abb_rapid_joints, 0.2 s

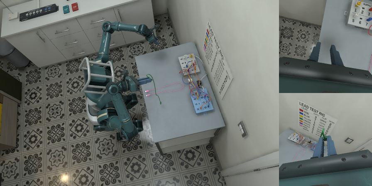R joints 141 37 -58 89 -101 102 9, 388 -187 598, 94 15 -31, 30 -79 53, 11. L joints 133 63 -120 99 -84 74 32, 526 358 176, 45 -1 -90, 0 -100 1, 29. Torso joints 248. Base. Camera 405 -749 1699, -7 41 -91, 97 -19 -16
T_ROB_R: MoveAbsJ [140.7,37.4,-58.2,88.8,-101.3,101.7,8.5], vmax, fine, tool0;
T_ROB_R: g_MoveTo 10.8;
T_ROB_L: MoveAbsJ [133.3,63.3,-120.3,98.7,-84.2,73.7,32.5], vmax, fine, tool0;
T_ROB_L: g_MoveTo 28.8;
Set_torso [247.7];
Set_base [0.0,0.0,0.0];

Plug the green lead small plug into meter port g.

T_ROB_R: g_MoveTo 0.2;
Set_base [0.0,-0.1,0.0];
